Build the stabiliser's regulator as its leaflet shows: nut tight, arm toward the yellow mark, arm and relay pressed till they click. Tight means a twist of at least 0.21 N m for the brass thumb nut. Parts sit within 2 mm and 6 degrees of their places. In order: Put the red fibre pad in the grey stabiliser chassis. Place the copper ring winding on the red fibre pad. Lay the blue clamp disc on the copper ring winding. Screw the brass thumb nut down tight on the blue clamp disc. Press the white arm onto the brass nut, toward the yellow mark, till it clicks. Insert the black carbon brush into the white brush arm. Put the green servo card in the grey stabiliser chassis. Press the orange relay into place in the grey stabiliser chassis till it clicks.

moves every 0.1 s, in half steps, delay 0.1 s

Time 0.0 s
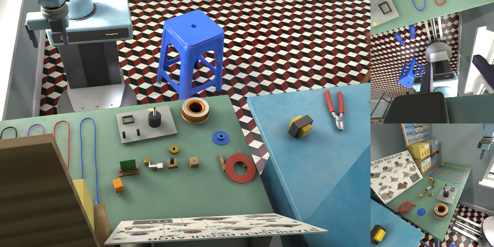C551 R421659451500600501402501480072e410558514

hold
B504500500
B513500500
B525500500
B537500500
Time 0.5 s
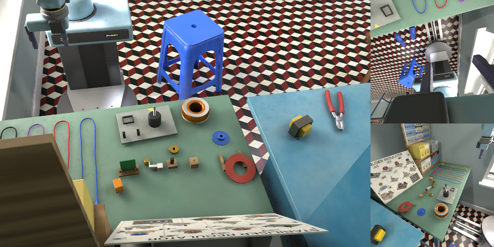C551 R422659445500600500402501481072e412558509

B546500500
B555500499
B559500499
B560500500
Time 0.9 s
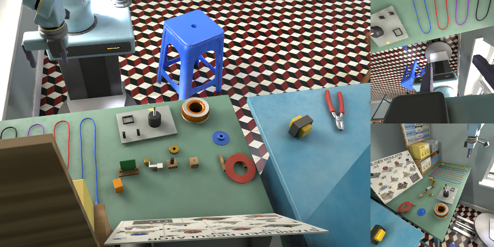C551 R426659423500600501402501481072e416558486

B559500500
B555500500
B550501500
B541501499
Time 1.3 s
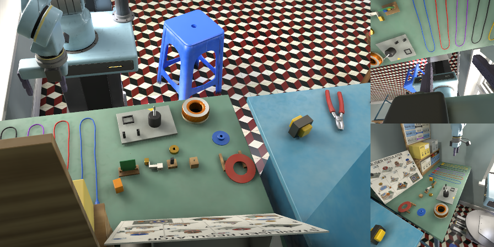C551 R432659398500600501402501481072e421558462

B530499499
B519499500
hold
hold
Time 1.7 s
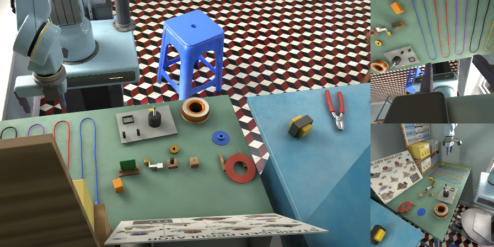C551 R433659389500600501402500481072e423558453

hold
hold
hold
hold
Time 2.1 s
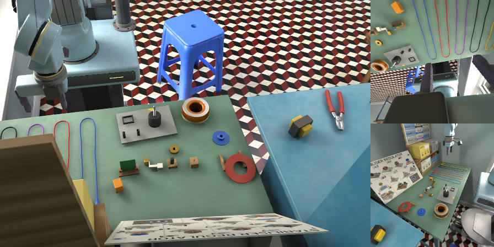C551 R433659390500600501402501481072e423558453

R528506498502498500466
R560512495504496501500
R590518493506494501500
R608522492506494499500
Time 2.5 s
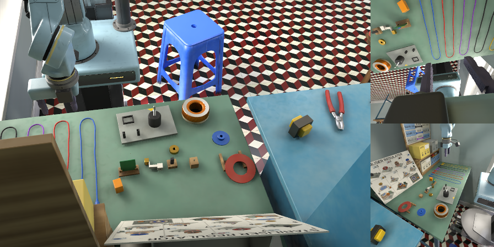C551 R445661389500600504402501478044e428560449

R616528491506496501500
R624530492506496501500
R624530490504494499500
R622532490504494499500
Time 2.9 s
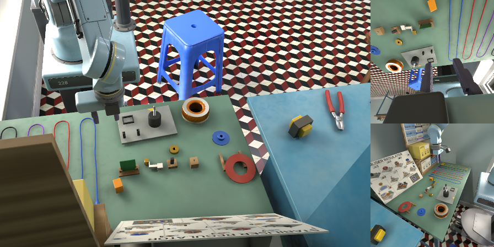C551 R468667387499600508403501475038e438565443

R622534490506496499500
R618536491504496499500
R620538490504496501500
R620542490504496501500
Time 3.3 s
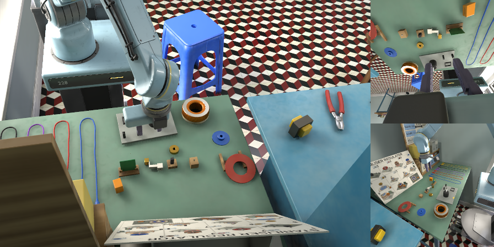C551 R498675385498599512404501471038e457580433

R618544491504496499500
R618548491504494499500
R614552491504494499500
R610558492506496499500
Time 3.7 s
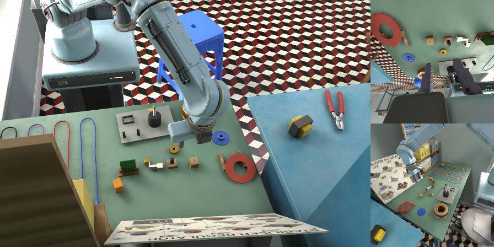C551 R521684384497599515405502468038e469594429

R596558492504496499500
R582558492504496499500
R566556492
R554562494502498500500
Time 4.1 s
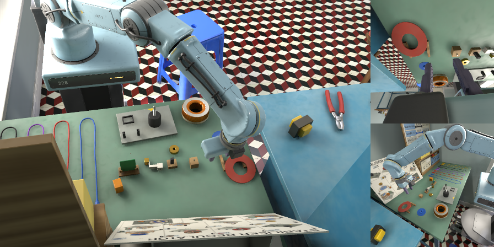C551 R543698382496598519406503465038e486625424

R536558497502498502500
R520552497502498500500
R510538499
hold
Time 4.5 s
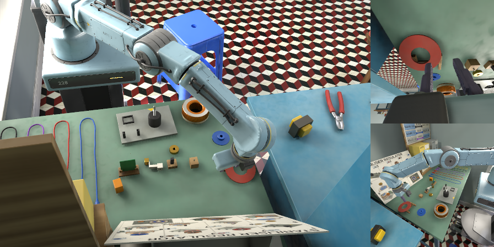C551 R548709382495598520407503464038e489643423

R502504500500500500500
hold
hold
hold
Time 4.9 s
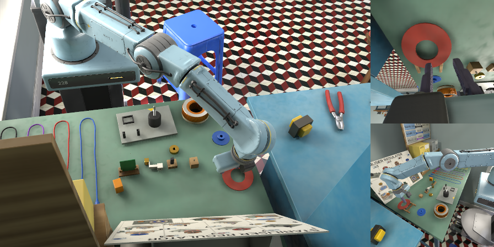C551 R548710382495598520407503464038e489644423

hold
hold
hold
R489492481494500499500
